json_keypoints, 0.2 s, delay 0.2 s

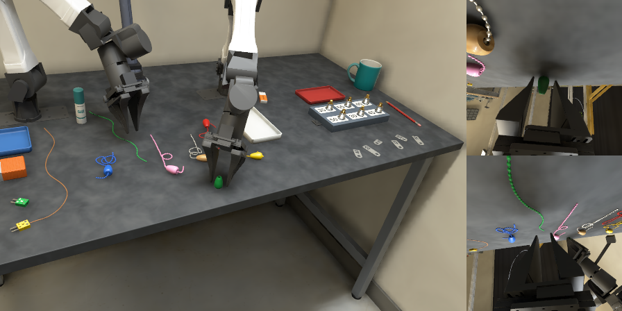R 266 -80 49, 65 15 -75, -21 98 1, 22. L 489 62 16, 46 -45 -76, 70 72 0, 36. Camera 1101 -306 582, -69 44 -57, 46 88 12
{"right": {"points": [188.3, -98.1, 138.2, 270.6, -100.9, 48.4, 261.6, -59.5, 48.9]}, "left": {"points": [433.4, 115.8, 108.0, 508.3, 81.8, 16.2, 469.5, 41.7, 16.4]}}

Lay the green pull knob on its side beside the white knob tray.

{"right": {"points": [188.3, -98.2, 138.3, 270.7, -100.8, 48.6, 261.6, -59.5, 49.0]}, "left": {"points": [434.3, 114.9, 105.1, 507.7, 79.4, 13.3, 471.9, 42.4, 13.5]}}
